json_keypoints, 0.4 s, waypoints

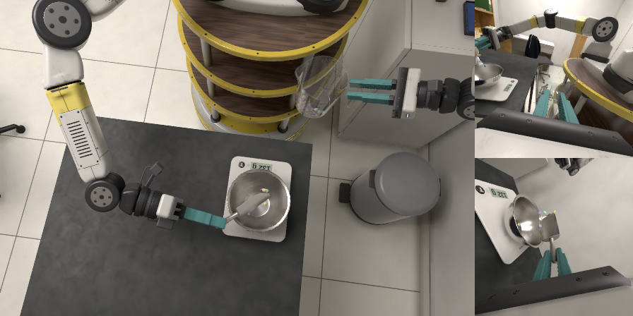R 724 -35 880, 11 97 -23, 4 23 97, 15. L 361 246 909, -12 -93 -34, -99 12 3, 22. Camera 807 10 1745, -27 -3 -96, -13 99 1
{"right": {"points": [710.4, -151.4, 907.5, 723.0, -39.4, 862.9, 724.5, -31.5, 896.5]}, "left": {"points": [375.4, 358.2, 949.3, 340.0, 248.7, 909.5, 381.5, 243.6, 908.4]}}

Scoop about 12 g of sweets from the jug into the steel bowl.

{"right": {"points": [710.5, -153.6, 890.6, 724.2, -35.9, 868.9, 722.1, -33.7, 889.5]}, "left": {"points": [367.3, 366.1, 927.6, 347.1, 250.7, 899.7, 367.2, 248.4, 902.2]}}
